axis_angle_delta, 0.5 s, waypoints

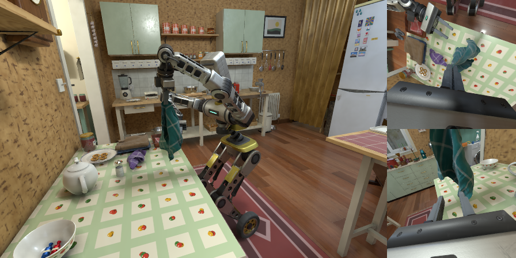R 421 86 927, 44 87 -21, 89 -45 -1, 36. L 506 186 1132, -4 -34 -94, 11 93 -34, 2. Base. Camera 796 983 1268, -45 -84 -31, -87 48 -4

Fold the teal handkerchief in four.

right position: 0.6 2.1 0.5; rotation: 0.21 -0.09 0.97 7.7; gripper: 3.3
left position: 0.0 0.0 0.0; gripper: 0.3
base: 0.0 0.0 0.0
